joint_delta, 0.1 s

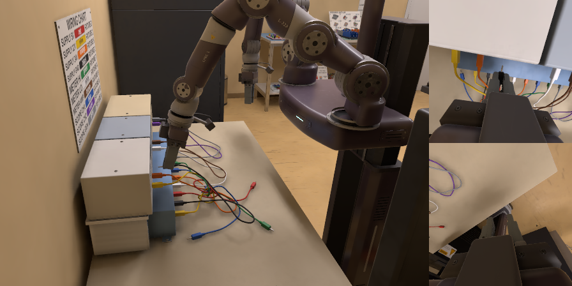R joints 69 24 19 127 -165 -19 125, 170 -413 962, 2 17 -98, -48 -86 -16, 30. L joints -14 56 -13 109 -14 14 26, 534 86 955, 26 0 -96, 0 -100 0, 11. Torso joints 784. Base. Camera 551 933 1415, -15 -89 -43, -99 16 1

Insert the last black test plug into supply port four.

L500500500500500500500489 B500500500
